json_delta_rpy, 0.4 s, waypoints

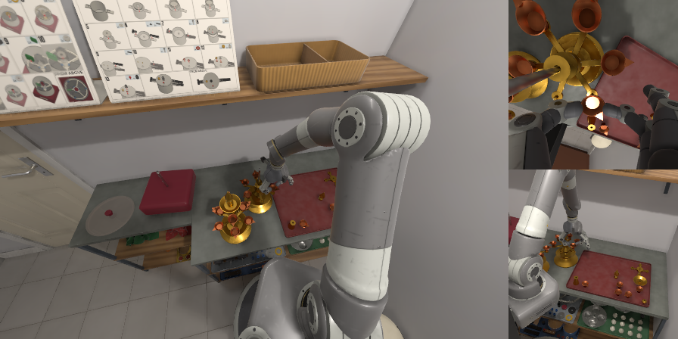R 503 231 177, 1 -1 -100, 80 -61 1, 31, tips 0 -29 158, 30 95 176, 0 25 160, -30 95 176. Base. Head 18 50. Camera 13 180 908, 61 19 -77, 30 -95 0

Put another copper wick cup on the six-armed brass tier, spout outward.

{"arm": {"position": {"x": -0.4, "y": 0.3, "z": -6.6}, "rotation": {"roll": 0.5, "pitch": -0.5, "yaw": 0.6}, "grip": 0.11, "thumb": {"thumb_x": 0.0, "thumb_y": 6.2, "thumb_z": -2.7}, "index": {"index_x": 0.0, "index_y": 0.9, "index_z": 0.1}, "middle": {"middle_x": 0.0, "middle_y": -9.5, "middle_z": -3.9}, "ring": {"ring_x": 0.0, "ring_y": 0.8, "ring_z": -0.2}}, "base": {"forward": -0.1, "left": 0.0, "turn_left": 0.0}}
